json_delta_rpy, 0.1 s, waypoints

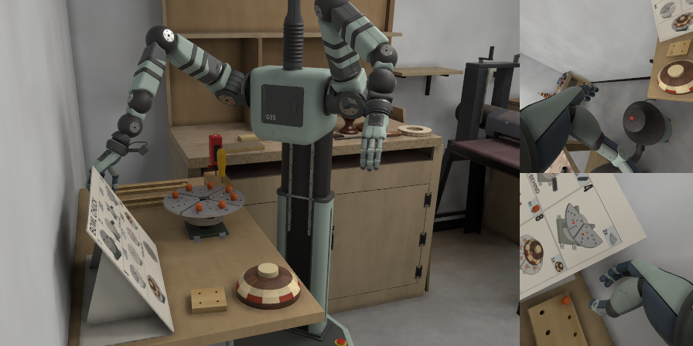R 563 -350 172, -1 -1 -100, 91 -41 -1, 34, tips 12 16 104, 20 62 106, 5 62 105, -8 34 56. L 416 351 319, -1 1 -100, -98 -18 0, 81, tips 13 31 88, 18 -110 90, 4 -111 90, -11 -111 88. Base. Camera 1505 608 654, -85 -42 -32, -45 89 1

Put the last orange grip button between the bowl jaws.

{"right": {"position": {"x": -0.8, "y": 0.6, "z": -56.0}, "rotation": {"roll": 0.3, "pitch": 0.3, "yaw": -3.2}, "thumb": {"thumb_x": -0.2, "thumb_y": -0.2, "thumb_z": 0.0}, "index": {"index_x": 0.0, "index_y": 0.1, "index_z": 0.0}, "ring": {"ring_x": 0.1, "ring_y": 0.1, "ring_z": -0.5}}, "left": {"position": {"x": -0.5, "y": 0.2, "z": 0.1}, "rotation": {"roll": -0.1, "pitch": -0.1, "yaw": -0.5}, "thumb": {"thumb_x": 0.1, "thumb_y": 0.1, "thumb_z": 0.0}, "index": {"index_x": -0.1, "index_y": -0.5, "index_z": 0.1}, "middle": {"middle_x": 0.0, "middle_y": 0.7, "middle_z": 0.3}, "ring": {"ring_x": 0.0, "ring_y": -0.2, "ring_z": -0.1}}, "base": {"forward": 0.1, "left": -0.3, "turn_left": 0.1}}
